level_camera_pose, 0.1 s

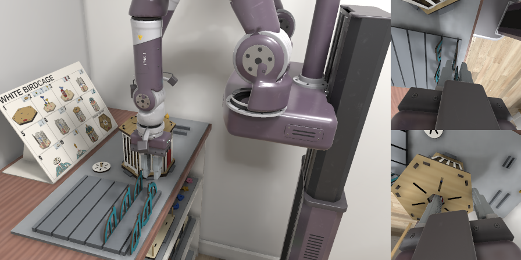R -143 459 961, -1 100 1, -26 -2 96, 68. L -96 513 727, 1 100 0, 96 -1 -27, 20. Base. Camera 625, 2 46 89, 100 -4 0
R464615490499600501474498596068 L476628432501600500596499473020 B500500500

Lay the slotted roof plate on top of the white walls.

R464615490500600501474498596078
